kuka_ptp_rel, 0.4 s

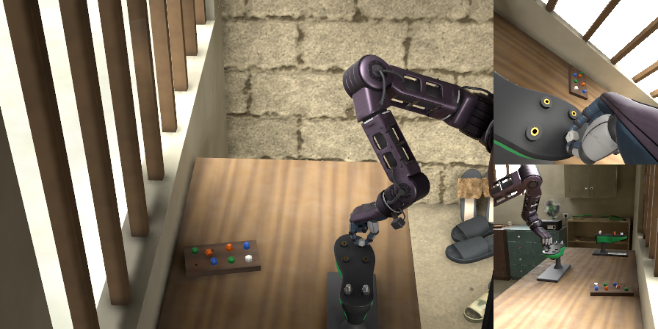R joints 122 27 -139 131 73 -81 156, 419 -163 165, 1 1 -100, 56 -83 0, 2, tips 7 29 104, 14 50 105, 6 38 53, -8 35 47, -18 35 43. Torso joints 673. Base. Camera 1427 904 1451, -44 -68 -59, -83 56 -3

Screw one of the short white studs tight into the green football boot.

PTP_REL {A1 3.58, A2 -9.61, A3 -5.81, A4 -8.95, A5 19.49, A6 5.62, A7 10.39}
GRIP(0.0)
SET_thumb({thumb_x 1.5, thumb_y 0.6, thumb_z -1.0})
SET_index({index_x 1.0, index_y 0.0, index_z 0.3})
SET_torso({t1 -1.4})
